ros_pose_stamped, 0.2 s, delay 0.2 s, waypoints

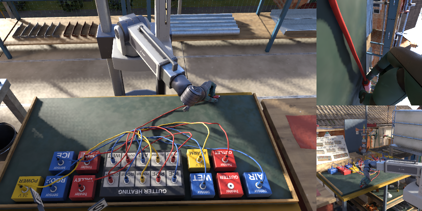R 419 391 28, 2 80 -61, -100 -1 -4, 8, tips 14 29 122, 15 67 123, 6 36 87, -9 32 78, -18 32 70. Base. Camera 1141 66 849, -64 4 -77, 7 100 0
pose: {position: {x: 0.4191, y: 0.3912, z: 0.0281}, orientation: {x: -0.642, y: 0.625, z: 0.304, w: 0.324}}
gripper: {position: 0.0077}
thumb: {thumb_x: 0.0140, thumb_y: 0.0288, thumb_z: 0.1216}
index: {index_x: 0.0151, index_y: 0.0665, index_z: 0.1226}
middle: {middle_x: 0.0063, middle_y: 0.0364, middle_z: 0.0871}
ring: {ring_x: -0.0086, ring_y: 0.0316, ring_z: 0.0783}
little: {little_x: -0.0183, little_y: 0.0325, little_z: 0.0704}
base: {forward: 0.0000, left: 0.0000, turn_left: 0.000}

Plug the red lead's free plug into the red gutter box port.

pose: {position: {x: 0.4191, y: 0.3913, z: 0.0268}, orientation: {x: -0.642, y: 0.625, z: 0.303, w: 0.324}}
gripper: {position: 0.0000}
thumb: {thumb_x: 0.0168, thumb_y: 0.0481, thumb_z: 0.1146}
index: {index_x: 0.0185, index_y: 0.0474, index_z: 0.1175}
middle: {middle_x: 0.0064, middle_y: 0.0340, middle_z: 0.0818}
ring: {ring_x: -0.0086, ring_y: 0.0306, ring_z: 0.0743}
little: {little_x: -0.0159, little_y: 0.0312, little_z: 0.0654}
base: {forward: 0.0007, left: -0.0005, turn_left: 0.000}
